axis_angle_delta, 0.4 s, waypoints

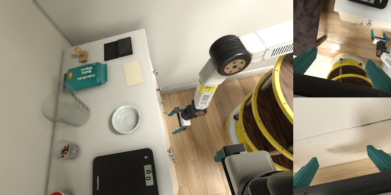R 704 -113 170, 57 0 -82, 0 -100 0, 110. L 625 225 835, 0 0 -100, 0 -100 0, 110. Camera 707 181 1203, 12 -44 -89, -97 13 -20

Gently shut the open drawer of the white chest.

right position: -6.2 0.1 3.7; rotation: 0.04 1.00 0.01 5.5
left position: 0.0 0.0 0.0; rotation: 0.19 -0.98 -0.04 0.1
